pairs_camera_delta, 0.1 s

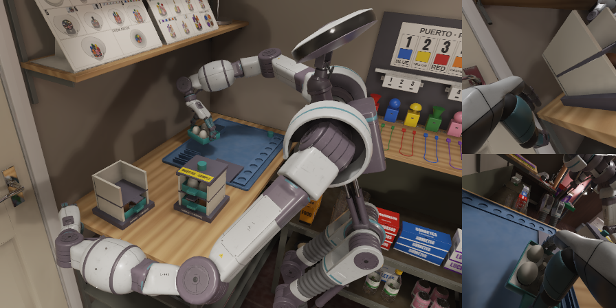R -148 -118 1789, -5 85 52, 68 41 -61, 119, tips 22 -27 144, 30 140 148, 6 140 149. L -579 257 1273, -31 34 89, 36 91 -23, 60, tips 21 -18 153, 30 -98 155, 6 -98 155. Base. Camera 931, 5 -86 -51

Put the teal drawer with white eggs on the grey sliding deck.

R: position x=-6 y=+5 z=-38 rotation rx=-1.0 ry=+8.1 rz=+4.9 thumb thumb_x=-2 thumb_y=+16 thumb_z=+5 index index_x=-1 index_y=-20 index_z=+6 middle middle_x=+0 middle_y=-11 middle_z=+2 | L: position x=+0 y=+0 z=+0 grip=-1 thumb thumb_x=+0 thumb_y=-1 thumb_z=+0 index index_x=+0 index_y=+0 index_z=+0 middle middle_x=+0 middle_y=-1 middle_z=+0
